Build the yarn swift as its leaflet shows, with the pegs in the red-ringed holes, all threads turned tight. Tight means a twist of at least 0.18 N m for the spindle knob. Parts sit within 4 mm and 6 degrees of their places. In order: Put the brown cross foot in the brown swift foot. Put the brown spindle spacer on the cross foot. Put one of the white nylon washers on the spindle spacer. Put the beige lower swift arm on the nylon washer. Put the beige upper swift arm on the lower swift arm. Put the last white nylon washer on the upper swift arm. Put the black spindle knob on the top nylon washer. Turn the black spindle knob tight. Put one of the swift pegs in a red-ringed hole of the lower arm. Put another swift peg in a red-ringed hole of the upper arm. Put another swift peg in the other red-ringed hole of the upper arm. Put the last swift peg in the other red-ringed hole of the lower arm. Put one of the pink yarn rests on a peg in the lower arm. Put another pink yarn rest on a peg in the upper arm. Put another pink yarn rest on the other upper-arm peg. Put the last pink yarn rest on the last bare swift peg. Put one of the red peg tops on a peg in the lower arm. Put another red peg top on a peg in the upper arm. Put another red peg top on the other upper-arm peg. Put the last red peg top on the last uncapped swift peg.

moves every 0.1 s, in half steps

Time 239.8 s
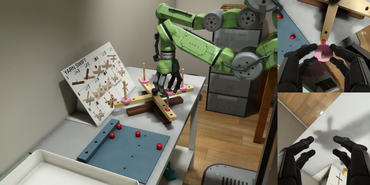C530 R532640608500600500542500409045t519470647i518530647m482530646r482470646e594581562 L527634481501600500584500554028t518521647i518477646m482477646r482523646e591590443

L503576499t500492497i501511497
L503578499
L503564499
L503546499
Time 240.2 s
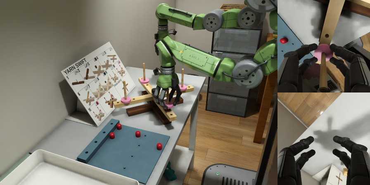C530 R532640608500600500542500409045t519470647i518530647m482530646r482470646e594581562 L527649481501600500584499554028t519521646i518477646m482477646r482523646e593596443

L503526499
hold
hold
Li501511497m501511497
L503504499t500496499i500505499m500505499r500495499
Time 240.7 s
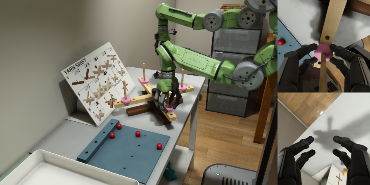C530 R532640608500600500542500409045t519470647i518530647m482530646r482470646e594581562 L527653481500600500584500554028t519521646i518477646m482477646r482523646e593597442

Lt500501500i500500501m500500501r500501500
Li500499500m500499500
L503502497t500502500i500499500m500499500r500502500
L503500497t500502500i500498499m500498499r500502500
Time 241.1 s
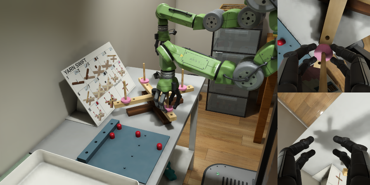C530 R532640608500600500542500409045t519470647i518530647m482530646r482470646e594581562 L527653481500600500584500554032t519523646i518475647m482475647r482525647e593597442

L503496497t500503500i500497500m500497500r500503500
L503482499t500506500i500494500m500494500r500505500
L496468501i500496500m500496500r500504500
L470470513
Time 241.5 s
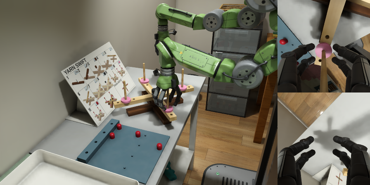C530 R532640608500600500542500409045t519470647i518530647m482530646r482470646e594581562 L526649481500600500584500554041t519528647i518471647m482471647r482529647e593596443

L443482524
L422494536
L411504536499498502500
L409512517
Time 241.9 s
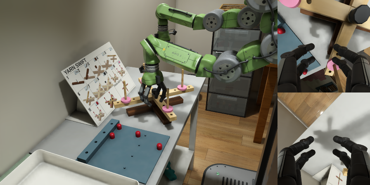C530 R532640608500600500542500409045t519470647i518530647m482530646r482470646e594581562 L511648488501600500584500554043t519530646i518470647m482470647r482530647e578594451

L420518487501498503500
L453516445502498501500
L489514411501498503500
L507516396501498503500
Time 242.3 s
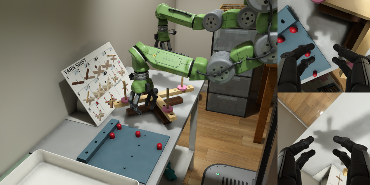C530 R532641608500600500542500409045t519470647i518530647m482530646r482470646e594581561 L500652479501600500583499555043t519530646i518470647m482470647r482530647e572594451

L505516396
L491516410500498500500
L480516429
L477512452497498501500
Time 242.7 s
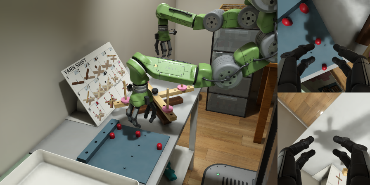C530 R532640608500600500542500409045t519470647i518530647m482530646r482470646e594581562 L498655459501600501583499556043t519530646i518470647m482470647r482530647e574596445

L481508470
L490502486
L499500496
hold
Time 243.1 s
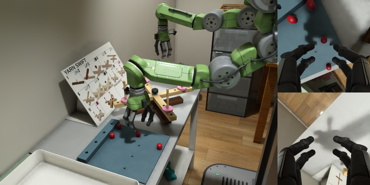C530 R532640608500600500542500409045t519470647i518530647m482530646r482470646e594581562 L495656456500600500582500557043t519530646i518470647m482470647r482530647e572597445

hold
L500512500500502500500t500497500i500503500m500503500r500497500
L500526500500504500500t500495500i500505500m500505500r500495500
L501534498500506500500i500505500m500505500r500495500
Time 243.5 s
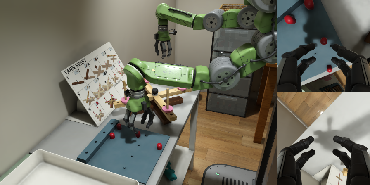C530 R532640608500600500542500409045t519470647i518530647m482530646r482470646e594581562 L495660456500600500583500555037t519526646i518473647m482473647r482527647e572597445

L503538499500508500500i500504499m500504499r500496499
L503538499t500494499i500509498m500509498r500491498
L503536499t500499500i500503500m500503500r500497500
L503530499t500495499i500507499m500507499r500493499
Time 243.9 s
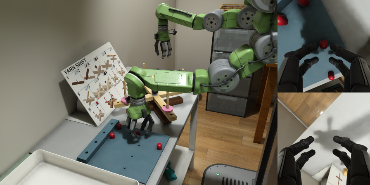C530 R532640608500600500542500409045t519470647i518530647m482530646r482470646e594581562 L495668456501600500585500553027t519522646i518479646m482479646r482521646e571599445

L503522499t500502501i500496501m500496501r500503501
hold
L503504499
hold
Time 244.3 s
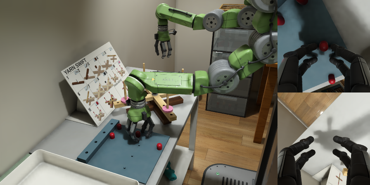C530 R532640608500600500542500409045t519470647i518530647m482530646r482470646e594581562 L495671456500600500585500553031t519523647i518476646m482476646r482523646e571600445

hold
Lt500496500i500503500m500503500r500497500
L500500500t500494500i500508500m500508500r500492500
Lt500494500i500511500m500511500r500490500
Lt500494500i500505500m500505500r500495500
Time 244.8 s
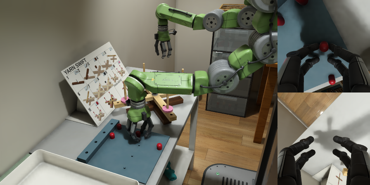C530 R532640608500600500542500409045t519470647i518530647m482530646r482470646e594581562 L495671456500600500585500553020t519518647i518483647m482484647r482516647e571600445

Lt500497500m500505500r500495500
Lt500496498i500504498m500503498r500497498
Lt500493497i500511496m500508497r500492497
Li500512496m500507497r500493497
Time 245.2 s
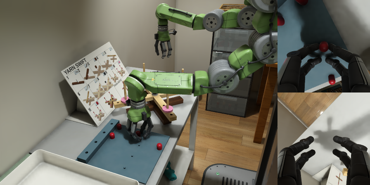C530 R532640608500600500542500409045t519470647i518530647m482530646r482470646e594581562 L495671456500600500585500553018t519517647i518483647m482489645r482511645e571600445

Lt500493497i500512496m500506498r500494498
L502496501t500492497
L502484507
L503470516500502500500
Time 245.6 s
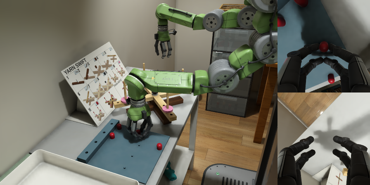C530 R532640608500600500542500409045t519470647i518530647m482530646r482470646e594581562 L495669457500600500585500553017t519516646i518483646m482493644r482507644e571600445

L505460540500506500500
L505454563500512500500
L508450581500516500500
L508448586500518500500
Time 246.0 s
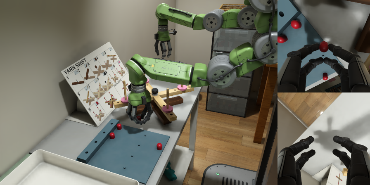C530 R532640608500600500542500409045t519470647i518530647m482530646r482470646e594581562 L496660469500600499589500546017t519516646i518483646m482493643r482507644e571597448

L509448590500520500500
L509448590503520499500
L508450592503520499500
L507450589501520498500
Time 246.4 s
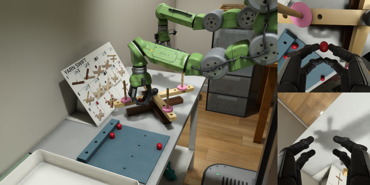C530 R532640608500600500542500409045t519470647i518530647m482530646r482470646e594581562 L498648491500600500595500530017t519516646i518483646m482493643r482507644e567592455

L507450589500520500500
L509448590502520501500
L508448592502520501500
L509450590501520498500
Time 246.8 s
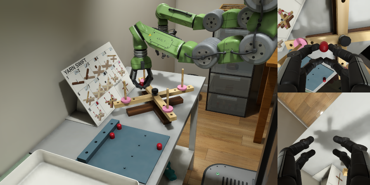C530 R532640608500600500542500409045t519470647i518530647m482530646r482470646e594581562 L499638511499600500599501516017t519516646i518483646m482493643r482507644e562585464

L509450590501520498500
L509450590502520501500
L509448590502520501500
L507450587502520501500
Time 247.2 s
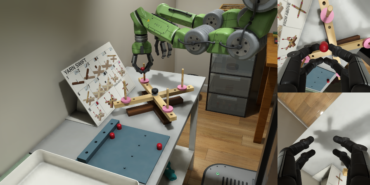C530 R532641608500600500542500409045t519470647i518530647m482530646r482470646e594581561 L501627530500600500600500501017t519516646i518483646m482493643r482507644e557576476

L508454579502518501500
L506460566502514501500
L505470546
L505480529500502500500
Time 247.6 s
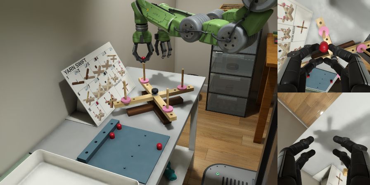C530 R532641608500600500542500409045t519470647i518530647m482530646r482470646e594581561 L502620544500600500600500493017t519516646i518483646m482493643r482507644e554568486

L502490511
hold
L501500496502500501500
hold
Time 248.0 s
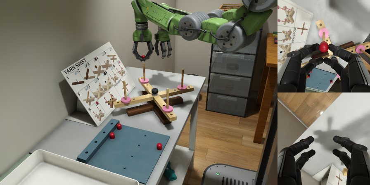C530 R532641608500600500542500409045t519470647i518530647m482530646r482470646e594581561 L502619545500600500600500493017t519516646i518483646m482493643r482507644e554567488

L503500499
L502508505
L502516511
L501520509
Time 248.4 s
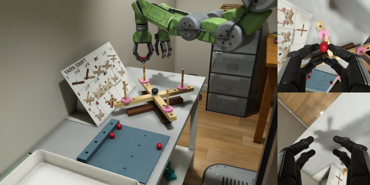C530 R532641608500600500542500409045t519470647i518530647m482530646r482470646e594581561 L502622547500600500600500493017t519516646i518483646m482493643r482507644e553567489

L501520504
L501516498
L501512498
L501512496
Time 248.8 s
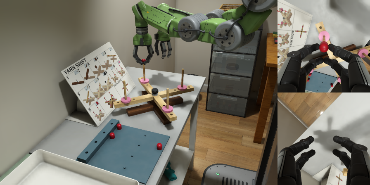C530 R532641608500600500542500409045t519470647i518530647m482530646r482470646e594581561 L502626547500600500600500493017t519516646i518483646m482493643r482507644e553568489

L503510497
hold
L501500496
hold
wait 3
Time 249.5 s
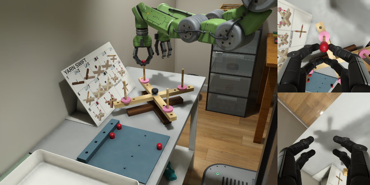C530 R532641608500600500542500409045t519470647i518530647m482530646r482470646e594581561 L502627547500600500600500493017t519516646i518483646m482493643r482507644e553569489

L502498494
hold
hold
L501498496
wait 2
L501504496t500497499i500506498m500501500r500499500
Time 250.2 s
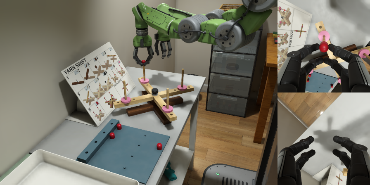C530 R532641608500600500542500409045t519470647i518530647m482530646r482470646e594581561 L502627547500600500600500493017t519516646i518483646m482493643r482507644e553569489

L501508496t501500500i500501500m500501500r500499500
L503508497t500501500i500499500m500499500r500501500
L503506499t500501500i500498500m500498500r500502500
Lt499502500i500498500m500497500r500503500
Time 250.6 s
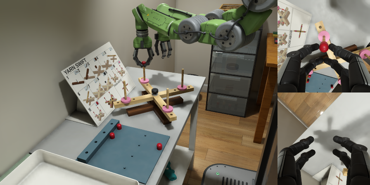C530 R532641608500600500542500409045t519470647i518530647m482530646r482470646e594581561 L502628547500600500600500493020t519518647i518482647m482492644r482508644e553570489

L501496496t500503500i500497500m500496500r500504500
L501478496t500506500i500494500m500489502r500511502
L501464490t500504500i500496500m500488502r500512502
L503476461500490500500i500497500m500490502r500511502
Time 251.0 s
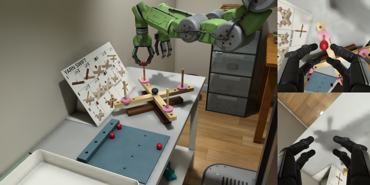C530 R532641608500600500542500409045t519470647i518530647m482530646r482470646e594581561 L502625547499600500600501493030t519523647i518477647m482483645r482517645e554569488

L504502427501480498500m500494502
L505518408501472498500m500496501r500504501
L503522406500466500500
L501528407498462499500e521534446
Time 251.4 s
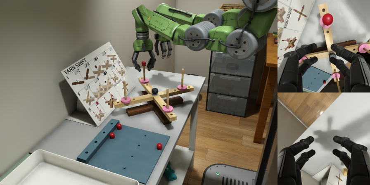C530 R532641608500600500542500409045t519470647i518530647m482530646r482470646e594581561 L502627532500600501600500509031t519524647i518476647m482477647r482523646e558574476

L500530411498462499500e520532450
L494530413498462499500e517528453
L488528413500462500500
L479530414500462500500
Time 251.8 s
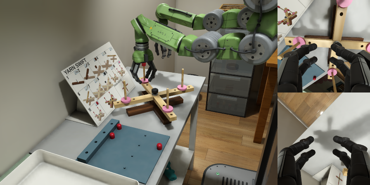C530 R532641608500600500542500409045t519470647i518530647m482530646r482470646e594581562 L501634511500600501592500539031t518524647i518476647m482476647r482523646e563581465

L472530416498462499500
L465530418498462499500
L462530421500462500500
L454528426499462502500
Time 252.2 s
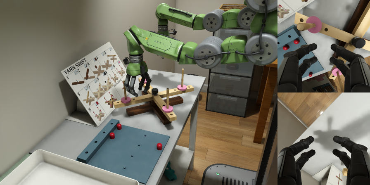C530 R532640608500600500542500409045t519470647i518530647m482530646r482470646e594581562 L494640494500600500577499564031t518524647i518476647m482476647r482523646e562583458

L449528429499462502500
L448530431500462500500
L449534435500462500500
L451538440499466502500
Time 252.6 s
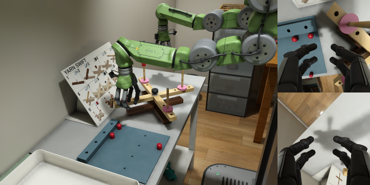C530 R532640608500600500542500409045t519470647i518530647m482530646r482470646e594581562 L482647480501600501556499583031t518524647i518476647m482476647r482523646e555584455

L459542447499472502500
L474536465499482502500
L489528483499492502500
L498516495
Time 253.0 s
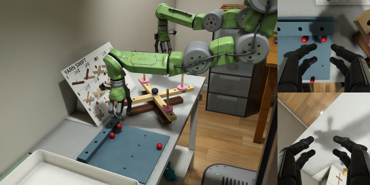C530 R532640608500600500542500409045t519470647i518530647m482530646r482470646e594581561 L476655472501600500543499590031t518524647i518476647m482476647r482523646e550584453

hold
hold
hold
hold
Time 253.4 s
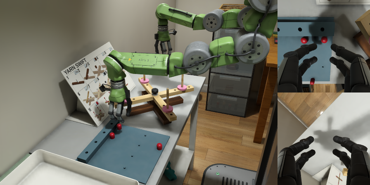C530 R532640608500600500542500409045t519470647i518530647m482530646r482470646e594581561 L476656472500600500543500590031t518524647i518476647m482476647r482523646e550585453

hold
hold
L502500501
hold
L502498501
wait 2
L503512499
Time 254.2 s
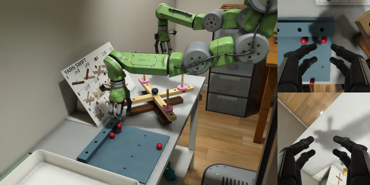C530 R532640608500600500542500409045t519470647i518530647m482530646r482470646e594581561 L475656472500600500543500590031t518524647i518476647m482476647r482523646e550585453

L503526499
L503534497
L503536499
L503536499
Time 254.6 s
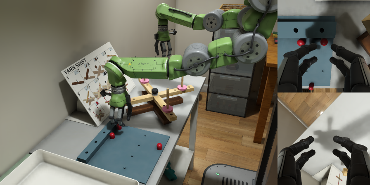C530 R532640608500600500542500409045t519470647i518530647m482530646r482470646e594581561 L476663472500600500543500590031t518524647i518476647m482476647r482523646e549587453

Re497498501 L503534499e495516502
L503530499
L503524499
L503512499
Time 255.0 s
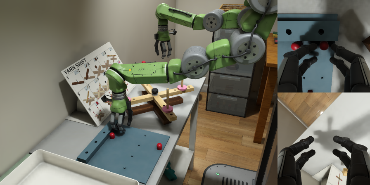C530 R532640608500600500542500409045t519470647i518530647m482530646r482470646e594581561 L476670472500600500544500590031t518524647i518476647m482476647r482523646e549589453

hold
hold
hold
L500500500t500494500i500506500m500506500r500495500
Li500511500m500511500r500490500
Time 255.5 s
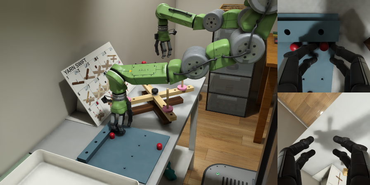C530 R532640608500600500542500409045t519470647i518530647m482530646r482470646e594581561 L476671472500600500543500590030t518523647i518477647m482477647r482523646e549589453

Lt500494500i500506500r500490500
Lt500494500i500506500m500505500r500495500
Lt500497499i500503499m500502499r500499499
Lt500495497i500509496m500505497r500495497
